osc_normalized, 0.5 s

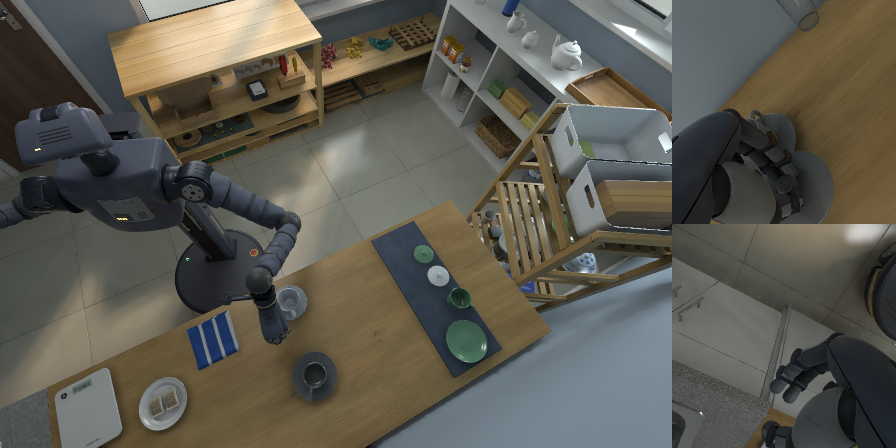R 357 -513 203, 94 14 -32, -32 -5 -95, 24, tips 15 28 124, 24 67 126, 6 66 126, -10 41 66, -22 39 59. L 505 418 149, -1 0 -100, -98 -19 1, 10, tips 15 -34 125, 21 -59 125, 4 -59 125, -13 -53 122, -28 -55 109. Base. Camera 683 589 1201, -45 6 -89, 11 99 1

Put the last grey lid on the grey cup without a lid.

[0.000, 0.000, 0.000, 0.000, 0.000, 0.000, 0.50, 0.000, 0.000, 0.000, 0.000, 0.000, 0.000, 0.000, 0.000, 0.000, 0.000, 0.000, 0.000, 0.000, 0.000, 0.000, 0.521, 0.547, -0.029, 0.002, -0.007, 0.584, 1.00, -0.009, 0.000, 0.001, 0.000, 0.000, 0.000, -0.005, -0.005, 0.008, 0.000, 0.000, 0.000, 0.000, 0.000, 0.000, -0.001, 0.000, -0.001]
